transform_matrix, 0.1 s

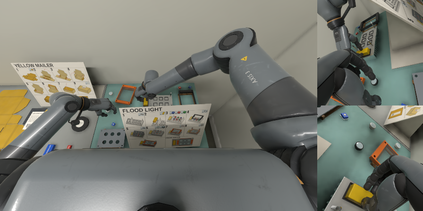R 495 99 61, 4 -20 -98, 11 97 -20, 14, tips 16 29 123, 25 58 123, 6 60 124, -14 43 56. L 363 281 131, 0 0 -100, -49 87 0, 18, tips 17 -22 124, 26 -71 125, 6 -44 75, -13 -40 67. Base. Head 0 62. Camera 114 0 689, 47 0 -88, 0 -100 0
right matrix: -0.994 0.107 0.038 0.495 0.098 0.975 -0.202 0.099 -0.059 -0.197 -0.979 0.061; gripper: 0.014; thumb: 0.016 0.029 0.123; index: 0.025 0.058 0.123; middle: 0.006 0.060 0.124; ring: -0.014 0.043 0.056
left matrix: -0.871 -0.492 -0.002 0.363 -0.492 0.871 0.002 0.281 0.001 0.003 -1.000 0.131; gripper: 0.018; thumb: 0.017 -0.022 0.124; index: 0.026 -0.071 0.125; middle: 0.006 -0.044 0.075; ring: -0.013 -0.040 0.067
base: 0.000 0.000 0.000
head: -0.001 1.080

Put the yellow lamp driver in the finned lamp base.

right matrix: -0.994 0.107 0.038 0.495 0.097 0.975 -0.201 0.098 -0.058 -0.196 -0.979 0.063; gripper: 0.000; thumb: 0.018 0.048 0.117; index: 0.024 0.053 0.121; middle: 0.006 0.054 0.121; ring: -0.013 0.042 0.057
left matrix: -0.871 -0.492 -0.003 0.364 -0.492 0.871 0.002 0.281 0.002 0.003 -1.000 0.131
head: -0.002 1.079
